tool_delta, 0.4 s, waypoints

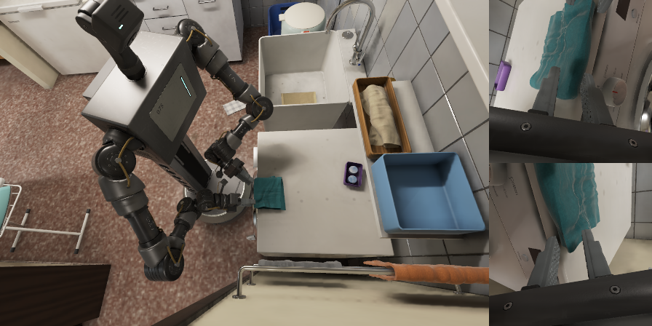R -92 999 238, 85 52 5, 52 -85 3, 28. L -97 997 341, 73 43 -53, -53 85 -3, 26. Base. Camera 1042, -11 91 40, 99 12 0

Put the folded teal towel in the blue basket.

R500515487508500500500 L507486489493500495504 B500500500
